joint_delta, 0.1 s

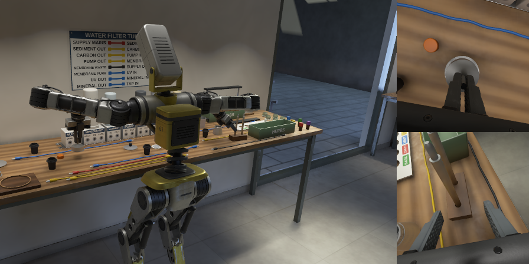R joints 97 103 -115 110 -140 91 -66, 258 -637 89, -11 -69 -71, -99 15 0, 66. L joints 112 60 -122 116 -95 68 -126, 426 266 98, 17 0 -98, -2 -100 0, 7. Torso joints 379. Base. Camera -1235 821 727, 74 -59 -31, -61 -79 7

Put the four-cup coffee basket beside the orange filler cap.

L503562499472505505417498 B500500500
